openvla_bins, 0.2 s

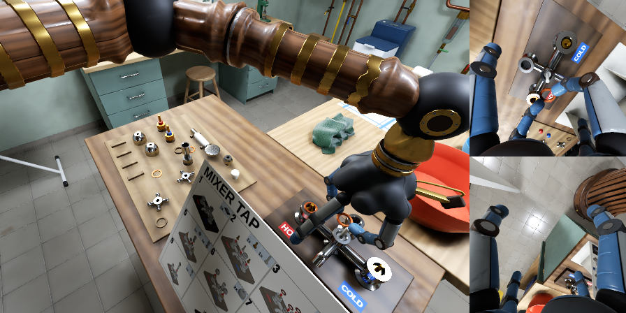R 288 444 -73, -4 70 71, -41 -66 63, 195, tips 0 -110 179, 109 0 179, 0 109 179, -109 0 179. L 236 136 474, -4 70 71, 35 68 -64, 27, tips 0 23 163, 121 0 175, 0 -23 163, -121 0 174. Base. Camera 569, 4 -70 -71

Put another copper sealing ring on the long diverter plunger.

128 128 128 128 128 128 255 128 128 128 128 128 128 128 128 128 128 128 128 136 136 127 128 132 131 15 128 128 128 128 128 128 128 128 128 128 128 128 128 128 128
